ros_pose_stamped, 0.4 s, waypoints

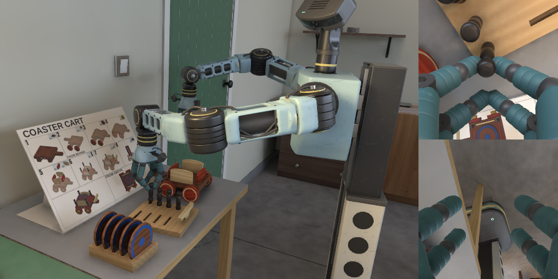R 561 -223 158, 1 -1 -100, -30 -95 0, 47, tips 19 -32 131, 19 32 131, -19 31 131, -19 -31 131. L 544 192 74, 0 0 -100, 52 86 0, 6, tips 18 10 130, 19 -13 130, -19 -4 128, -19 6 129. Base. Camera 91 1117 533, 26 -92 -28, -96 -28 5
right_pose: {position: {x: 0.5610, y: -0.2232, z: 0.1583}, orientation: {x: 0.988, y: -0.151, z: 0.005, w: 0.002}}
right_gripper: {position: 0.0469}
right_thumb: {thumb_x: 0.0185, thumb_y: -0.0316, thumb_z: 0.1313}
right_index: {index_x: 0.0186, index_y: 0.0316, index_z: 0.1314}
right_middle: {middle_x: -0.0186, middle_y: 0.0310, middle_z: 0.1308}
right_ring: {ring_x: -0.0186, ring_y: -0.0315, ring_z: 0.1312}
left_pose: {position: {x: 0.5438, y: 0.1919, z: 0.0740}, orientation: {x: -0.267, y: -0.964, z: -0.001, w: 0.000}}
left_gripper: {position: 0.0059}
left_thumb: {thumb_x: 0.0184, thumb_y: 0.0095, thumb_z: 0.1299}
left_index: {index_x: 0.0186, index_y: -0.0126, index_z: 0.1304}
left_middle: {middle_x: -0.0186, middle_y: -0.0043, middle_z: 0.1284}
left_ring: {ring_x: -0.0186, ring_y: 0.0057, ring_z: 0.1285}
base: {forward: 0.0000, left: 0.0000, turn_left: 0.000}

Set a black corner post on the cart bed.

right_pose: {position: {x: 0.5609, y: -0.2232, z: 0.1584}, orientation: {x: 0.988, y: -0.151, z: 0.005, w: 0.002}}
right_gripper: {position: 0.0468}
right_index: {index_x: 0.0186, index_y: 0.0315, index_z: 0.1315}
right_middle: {middle_x: -0.0186, middle_y: 0.0308, middle_z: 0.1309}
right_ring: {ring_x: -0.0186, ring_y: -0.0314, ring_z: 0.1312}
left_pose: {position: {x: 0.5376, y: 0.1389, z: 0.1178}, orientation: {x: -0.340, y: -0.941, z: 0.000, w: 0.000}}
left_gripper: {position: 0.0000}
left_thumb: {thumb_x: 0.0184, thumb_y: -0.0075, thumb_z: 0.1209}
left_index: {index_x: 0.0186, index_y: 0.0164, index_z: 0.1134}
left_middle: {middle_x: -0.0186, middle_y: 0.0187, middle_z: 0.1144}
left_ring: {ring_x: -0.0186, ring_y: -0.0163, ring_z: 0.1145}
base: {forward: 0.0000, left: -0.0001, turn_left: 0.000}
